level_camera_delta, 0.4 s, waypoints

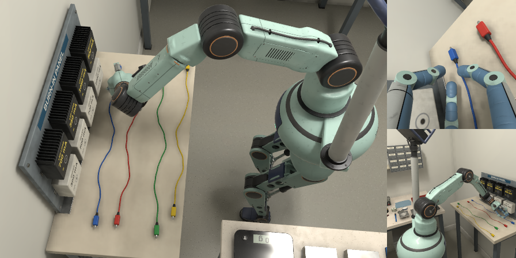R -217 1095 844, -24 57 79, 18 82 -54, 22, tips 0 -19 146, 16 9 147, -16 9 147. Base. Camera 1147, 3 86 50, 100 -4 0

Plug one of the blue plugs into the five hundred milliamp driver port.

R497513504500499500501t500499500i500500500m500500500 B500500500
